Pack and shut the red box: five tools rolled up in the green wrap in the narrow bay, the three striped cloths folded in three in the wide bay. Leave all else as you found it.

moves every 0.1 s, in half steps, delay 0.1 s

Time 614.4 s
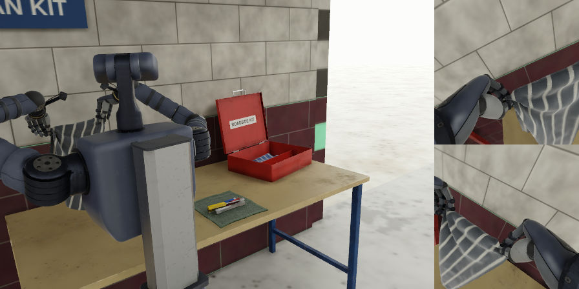C515 R370563622459591498430470565000t516540625i522548625m508548626r487547621l472549609e475571610 L328569592502593538560529426000t517455622i521441626m504444624r488448622l472446609e320541477

R515504486e518496501 L510518494e499498497
R522508478498500499500 L516526493498500499500
R527510474 L518530492
R526516476498498496500 L518534492498500499500
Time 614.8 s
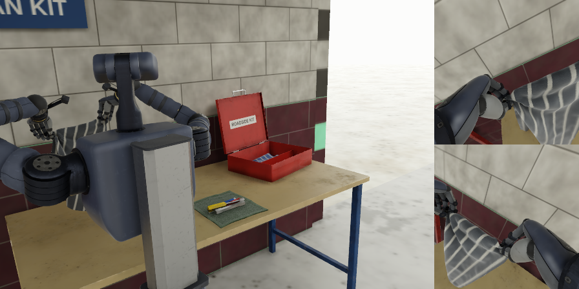C515 R374564618460591497430471565000t516540625i522548625m508548626r487547621l472549609e478571610 L331573591502593537560529426000t517455622i521441626m504444624r488448622l472446609e319541477

R526522480 L520536491
R523524481497500498500 L520534491498500499500
R524526484497500498500 L520532491
R524528484 L521530489498500499500
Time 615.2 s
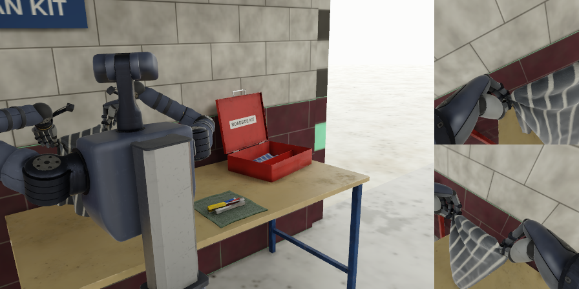C515 R379569614461592495429474565000t516540625i522548625m508548626r487547621l472549609e483573610 L335581589503593536560528425000t517455622i521441626m504444624r488448622l472446609e318544477

R524528484499500497500 L523530485497500498500
R524528484498500496500 L522526483e498502496
R523528485 L523526481498500496500e497502493
R524528484497500498500 L525524482e498504496
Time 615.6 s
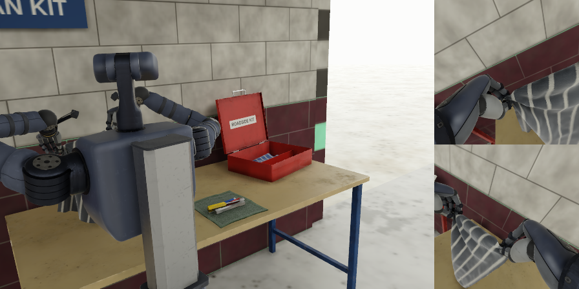C515 R384575610463593494428476566000t516540625i522549625m508548626r487547621l472549609e489576609 L340587585504594535561526425000t517455622i521441626m504444624r488448622l472446609e318546477

R524526484498500496500 L525526482497500498500
R524528484498500496500 L525526482497500498500
R524528484 L524526479497500498500
R521528484497500498500 L524524479497500498500
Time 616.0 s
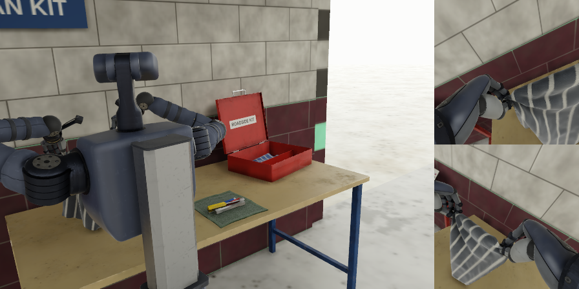C515 R389582607465593492428479566000t516540625i522549625m508548626r487547621l472549609e495578608 L345593581505594533561523424000t517455622i521441626m504444624r488448622l472446609e317547476

R522528483 L525524482
R522530483498500496500 L525526482498500496500
R521528484 L525526482
R519530483 L524524479497500498500e498502499
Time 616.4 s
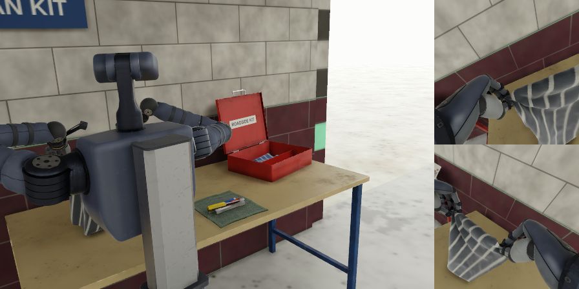C515 R394588603467594491428481567000t516540625i522549625m508548626r487547621l472549609e501580606 L351599577507595531562521424000t517455622i521441626m504444624r488448622l472446609e316549476

R518530481497498498500 L522524478497500498500
R520530482 L522522478497500498500
R519530483498500496500 L522524476497500498500
R519530483 L522524476497500498500
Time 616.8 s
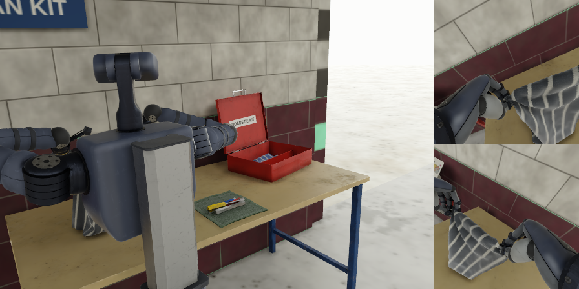C515 R399595599468594489427483566000t516540625i522549625m508548626r487547621l472549609e506581604 L356604572508595529562518424000t517455622i521441626m504444624r488448622l472446609e316550477

R519528483499500497500 L520524477497500498500
R519530483 L522522478498500496500
R520530482497500498500 L523522477498500496500e501504503
R520530482497500498500 L522524476497500498500
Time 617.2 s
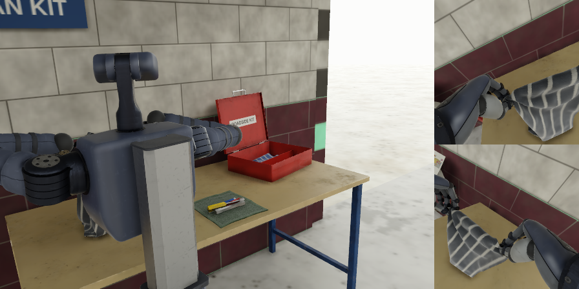C515 R403601596470595488427485567000t516540625i522549625m508548626r487547621l472549609e511582602 L360609567510596528562515423000t517455622i521441626m504444624r488448622l472446609e316553477

R519528483 L520522477497502498500
R516528484499500497500 L519522479497500498500
R513524487498500496500 L517518482497500498500
R511518490 L513514487
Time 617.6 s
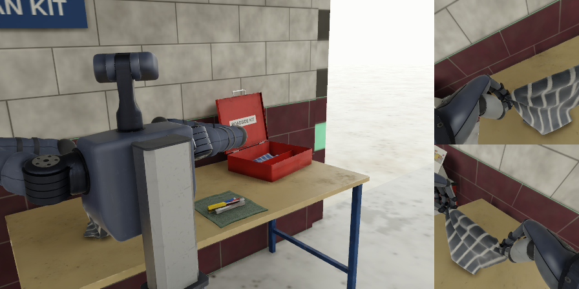C515 R407607592471595487427487567000t516540625i522549625m508548626r487547621l472549609e516583600 L365614562512596525562513423000t517455622i521441626m504444624r488448622l472446609e315555477

R509512493 L509510489498500499500
hold
R501500498
hold
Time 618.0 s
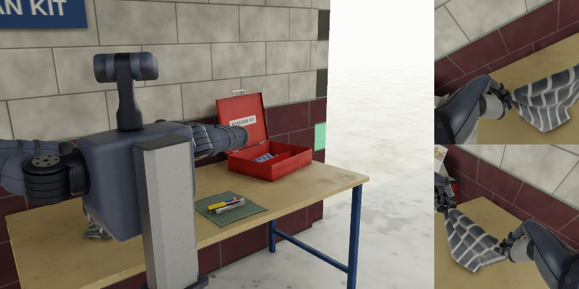C515 R408610591472595486427488567000t516540625i522549625m508548626r487547621l472549609e518583599 L366615560512596524562512423000t517455622i521441626m504444624r488448622l472446609e315556478

hold
hold
hold
hold
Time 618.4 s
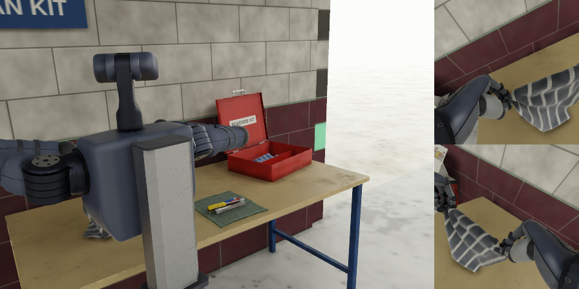C515 R408610591472595486427488567000t516540625i522549625m508548626r487547621l472549609e518583599 L366615561512596524562512423000t517455622i521441626m504444624r488448622l472446609e315556478

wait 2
R505506496498500499500 L505504496498500499500
R509514489496500495500 L509510489496500495500
R515520483494500494500 L515516483494500494500
R516522481493500491500 L516518481492500493500
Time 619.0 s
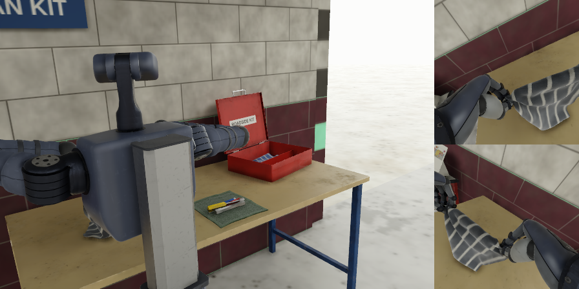C515 R409611590473595485427490567000t516540625i522549625m508548626r487547621l472549609e518583599 L367617559514596523563509423000t517455622i521441626m504444624r488448622l472446609e315556478

R517524480493500491500 L517518480492500493500e502500504
R515526479492500493500 L517518480491500492500
R517526480492500493500 L517518480491500492500
R517526480492500490500 L517518480491500495500
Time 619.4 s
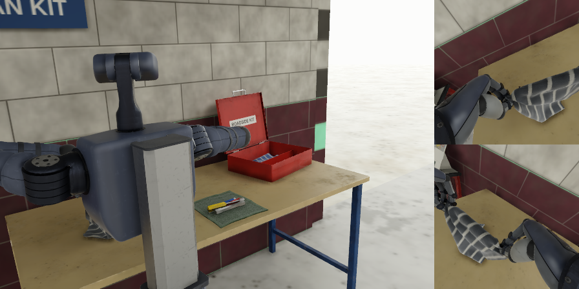C515 R413616585478595480426497568000t516540625i522549625m508548626r487547621l472549609e520583598 L371621555519597517563502422000t517455622i521441626m504444625r488448622l472446609e315557478

R517524480492500490500 L515520479491500495500
R517524480493500491500 L517520480491500492500
R516526481493500491500 L516520481491500492500
R516526481492500490500e503498499 L516518481491500492500
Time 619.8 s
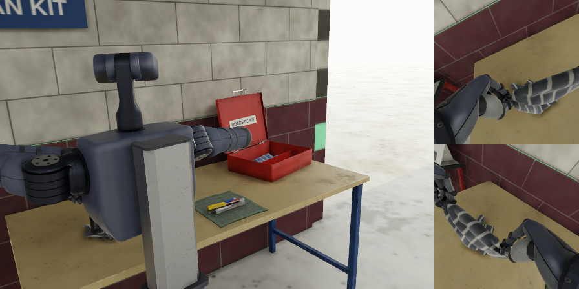C515 R416622581484595474426506568000t516540625i522549625m508548626r487547621l472549609e521584597 L375625550523597511563493422000t517455622i521441626m504444625r488448622l472446609e315559479

R516526481492500490500e504496500 L516520481491500492500
R516526481490500489500 L514522480489500491500
R514526480488500488500 L514522480487500490500
R514526480491500488500 L514520480487500490500t502477488
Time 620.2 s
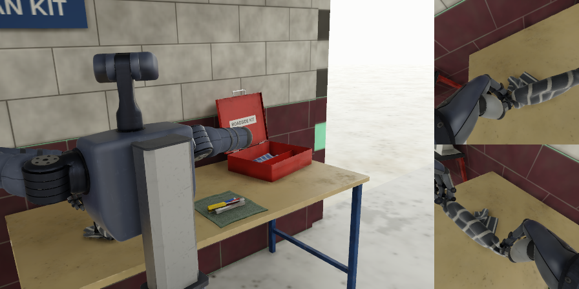C515 R420628576491594468427516567000t516540625i522549625m508548626r487547621l472549609e521584597 L378629546529596504562484423000t517455622i521441626m504444624r488448622l472446609e315562479

R513528482491500488500 L516520481487500490500
R515526483490500489500 L515522483489500491500e497506501
R514524485490500489500 L512520484489500491500e498506499
R511520486492500490500 L511516486491500492500e498506499
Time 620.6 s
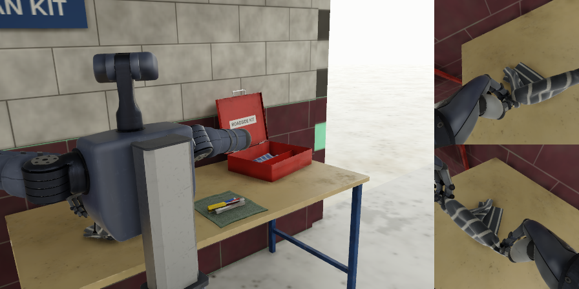C515 R424633572499592461429527565000t516540625i522549625m508548626r487547621l472549609e520586597 L382634541536593495561473425000t517455622i521441626m504444624r488448622l472446609e315564480

R507516488494500494500 L509512489494500494500
R505512491496500495500 L506508494496500495500
R505506496 L502504497
L501500498
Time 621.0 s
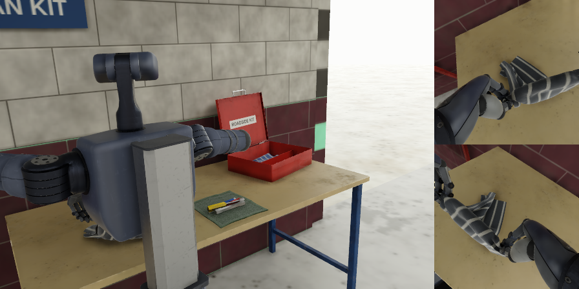C515 R426637569504590456431534564000t516541625i522549625m508548626r487547621l472549609e519587597 L384637539540591490559466427000t517455622i521441626m504444624r488448622l472446609e315565480

hold
hold
hold
R499506497 L502510497501502503500
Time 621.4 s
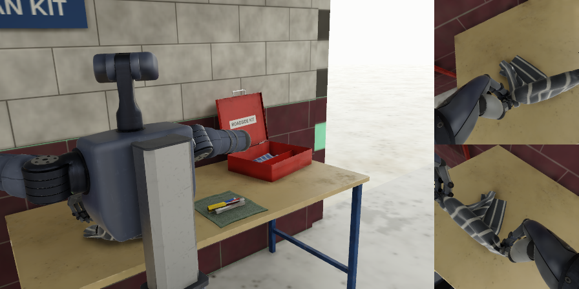C515 R426637569504590456431534564000t516541625i522549625m508548626r487547621l472549609e519587597 L384637539541591490559465427000t517455622i521441626m504444624r488448622l472446609e315565480

R499516495498500499500 L504520493501502505500
R497524493 L506526490504504509500
R497526493 L510532487506504510500
R497528493498500499500 L511536486506504510500
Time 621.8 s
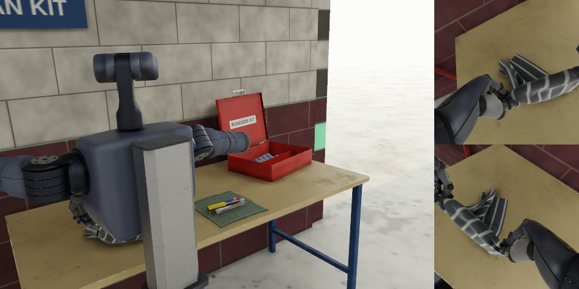C515 R425641568504589456431535563000t516541625i522549625m508548626r487547621l472549609e519588597 L385641537536593491559470425000t517455622i521441626m504444624r488448622l472446609e315568481

R498530492 L511536486506504510500
R500530493 L508534486506504513500e510526522
R500528493499500497500 L508534486505504512500e510524522
R497524493 L507532488504504509500e510524518
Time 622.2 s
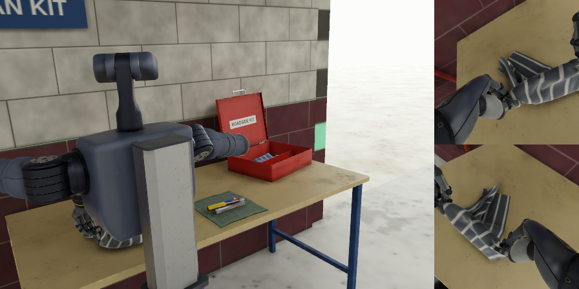C515 R425647566505589455431536563000t516541625i522549625m508548626r487547621l472549609e518592597 L387649534527596494559479422000t517455622i521441626m504444624r488448622l472446609e317574486

R497522493 L506528490505502508500e510524515
R499518495t503532484 L505522491503502507500
R499512497 L506514494502502504500
L502508497t501487493i500512495m500502498r500496500l499496500
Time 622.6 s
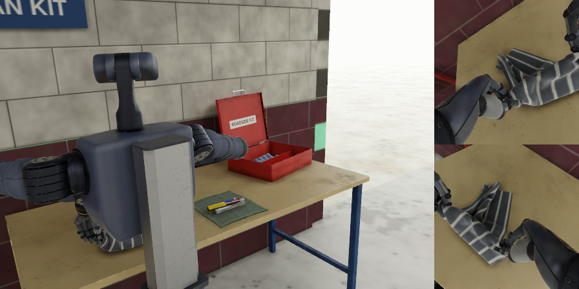C515 R425652565506589454432537563000t516541625i522550625m508548626r487547621l472549609e516594597 L388655532522597496558484420000t517455622i521441626m504444624r488448622l472446609e319579489

Lt499505500i500499499m500493500r500493499l500492500
Lt498519502i500491500m500488501r500482501l500484500
Lt498521503i500489500m500488501r500486500
Lm500493501
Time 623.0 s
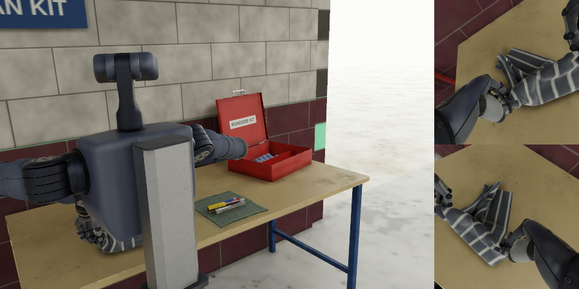C515 R425652565506589455432537563000t516541625i522550625m508548626r487547621l472549609e516595596 L388656532522598496558484420016t516467623i521436625m504435625r488435622l472434609e319580489

Lt500506500i500497500m500498500r500497499l500497500
Lt500501500
Lt500499500
hold
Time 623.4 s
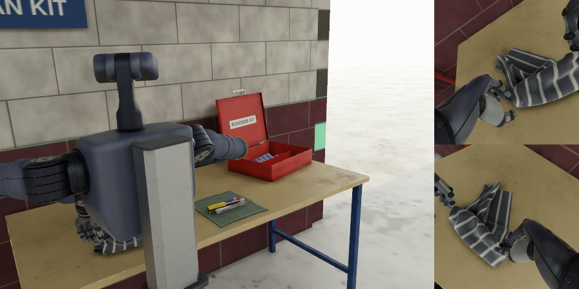C515 R425652565506589455432537563000t516541625i522550625m508548626r487547621l472549609e516595596 L388656532522598496558484420031t515476624i521431625m504431625r488430621l472429609e319580489

hold
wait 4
L496486500501502503500t500505500i500495500m500495500r500495500l500494500
L489470498500504504500
L483458497498504503500
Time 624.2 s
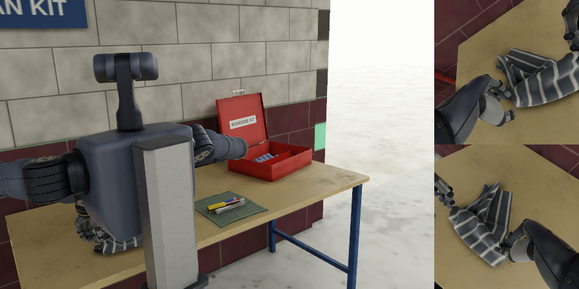C515 R425652565506589455432537563000t516541625i522550625m508548626r487547621l472549609e516595596 L387654532521598497558485420032t515477624i521430625m504429625r488429621l472427610e319579489

L480450498496504502500e490448482
Re500500500 L478450501496506502500e491444480
L477454507497506505500t500504500i500497500m500497500r500497500l500497500e492448482
L474460517499504506500i500496500m500496500r500496500l500496500
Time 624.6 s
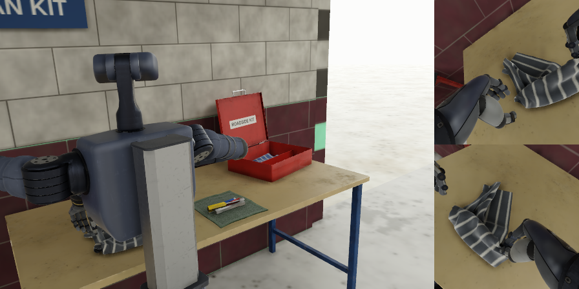C515 R425652565506589455432537563000t516541625i522550625m508548626r487547621l472549609e516595596 L383644532518598494555485418040t515480624i521426625m504426625r488425621l472423609e317569485

L473468526500504507500t500504500
L470478535502504508500t500502500
L468482542503504511500
L469486544501504510500
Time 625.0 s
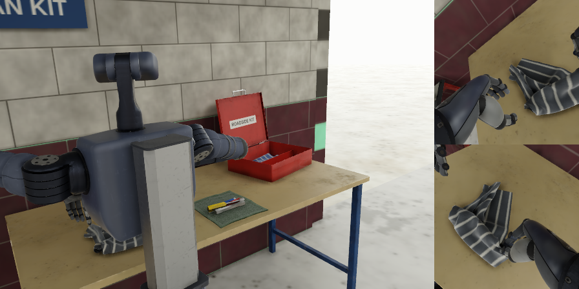C515 R425652565506589455432537563000t516541625i522550625m508548626r487547621l472549609e516595596 L377637537513599494553488416048t515485624i521422625m504422625r488421621l472419609e316562483

L468486546502504508500e506478506
L468488546504504509500
L471494545504504509500
L473502545503504507500
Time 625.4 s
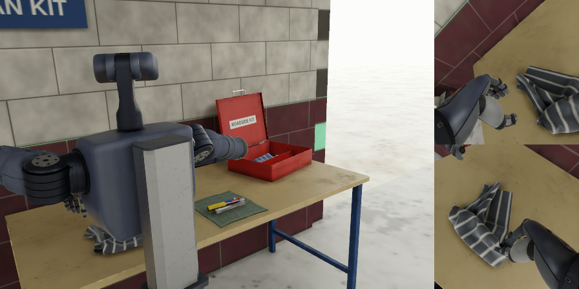C515 R425652565506589455432537563000t516541625i522550625m508548626r487547621l472549609e516595596 L370634547506600495551493415048t515485624i521422625m504422625r488421621l472419609e317557484

L473510545502504504500
L473518545503504502500
L475522546503504502500e503510514
L477522547503502502500e508510521
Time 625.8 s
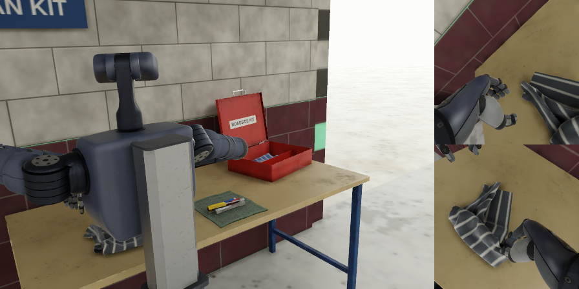C515 R425652565506589455432537563000t516541625i522550625m508548626r487547621l472549609e516595596 L364636557502600497549496413048t515485624i521422625m504422625r488421621l472419609e318559486

L477520547503502502500e506514517
L478520541503504502500e507516516
L481516535e505512512
L485512526e502510508
